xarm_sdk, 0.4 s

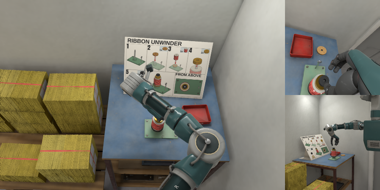R 560 -292 994, 16 -7 -98, -41 -91 0, 33, tips 15 25 123, 23 73 125, 6 74 124, -10 41 65, -21 39 59. Base. Camera 86 -192 1821, 56 -2 -83, 1 -100 4
arm.set_servo_cartesian([560.1, -291.8, 993.8, -179.8, -9.9, -24.1])
arm.set_gripper_position(296)
arm.move_thumb(15.5, 24.8, 123.3)
arm.move_index(23.4, 72.5, 124.8)
arm.move_middle(5.9, 73.9, 124.3)
arm.move_ring(-9.6, 40.5, 65.3)
arm.move_little(-21.2, 39.1, 58.6)
base.move(0.0, 0.0, 0.0)

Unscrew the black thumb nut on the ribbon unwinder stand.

arm.set_servo_cartesian([564.0, -292.0, 966.0, -179.6, -0.3, -37.6])
arm.set_gripper_position(402)
arm.move_thumb(15.4, 16.6, 124.1)
arm.move_index(23.6, 77.2, 125.3)
arm.move_middle(5.9, 77.2, 124.8)
arm.move_ring(-9.6, 39.6, 65.8)
arm.move_little(-21.2, 39.2, 60.1)
base.move(-0.1, -0.2, 0.0)
